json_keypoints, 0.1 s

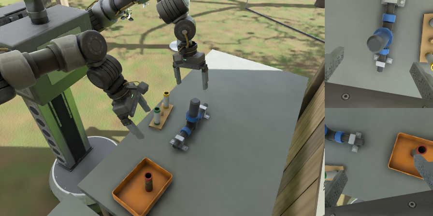R 571 -118 1079, 44 17 -88, 36 -93 0, 110. L 637 130 1093, 25 -7 -97, -95 17 -26, 109. Base. Camera 847 -525 1602, -33 65 -69, 88 47 1
{"right": {"points": [518.3, -138.5, 1184.6, 548.1, -57.3, 1079.1, 594.3, -178.8, 1078.7]}, "left": {"points": [607.4, 138.3, 1209.4, 575.7, 140.8, 1076.9, 698.6, 118.3, 1110.1]}, "base": [0.0, 0.0, 0.000]}

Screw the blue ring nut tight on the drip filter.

{"right": {"points": [518.1, -137.6, 1184.8, 548.0, -56.5, 1079.1, 594.1, -178.1, 1079.0]}, "left": {"points": [583.2, 147.5, 1224.4, 557.5, 147.0, 1090.5, 678.8, 125.3, 1129.8]}, "base": [-0.2, 0.0, 0.000]}
